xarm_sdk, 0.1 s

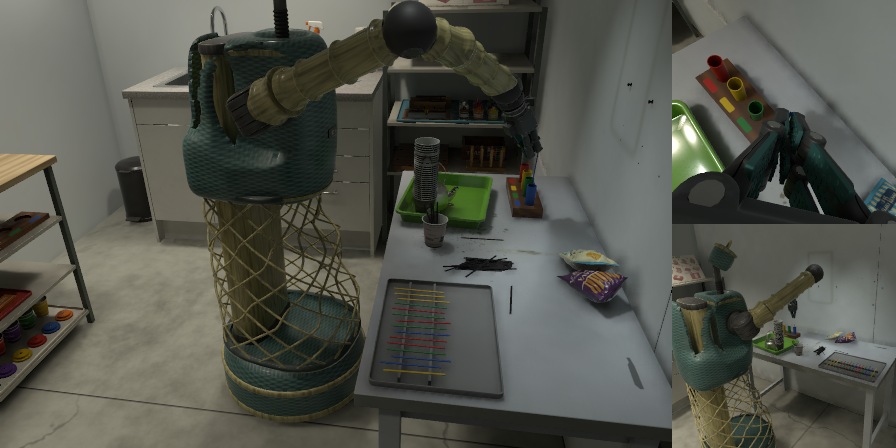R 778 176 217, 37 37 -85, 71 -70 0, 3. Base. Camera 874 -1502 778, -37 82 -45, 92 39 -4
arm.set_servo_cartesian([777.7, 175.6, 217.0, 179.7, -31.4, 45.7])
arm.set_gripper_position(25)
base.move(0.0, 0.0, 0.0)

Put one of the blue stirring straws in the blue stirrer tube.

arm.set_servo_cartesian([777.7, 176.1, 185.2, 179.7, -31.5, 45.7])
arm.set_gripper_position(37)
